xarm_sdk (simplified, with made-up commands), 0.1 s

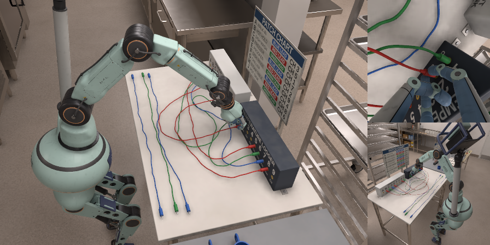R 611 -109 57, 42 3 -90, 90 7 43, 17, tips 0 28 101, 10 1 142, -11 -2 142. Base. Camera 132 -1050 1037, 18 71 -68, 97 -24 0
arm.set_servo_cartesian([611.3, -108.8, 56.7, 154.8, -0.1, 94.4])
arm.set_gripper_position(102)
arm.move_thumb(0.0, 28.2, 100.8)
arm.move_index(10.1, 1.3, 142.4)
arm.move_middle(-11.1, -1.7, 142.1)
base.move(0.0, 0.0, 0.0)

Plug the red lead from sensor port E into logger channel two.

arm.set_servo_cartesian([610.1, -109.5, 56.7, 154.6, -0.1, 94.3])
arm.set_gripper_position(87)
arm.move_thumb(0.0, 28.2, 100.7)
arm.move_index(-8.8, 1.2, 132.3)
arm.move_middle(7.6, -1.3, 132.1)
base.move(0.1, 0.0, 0.0)
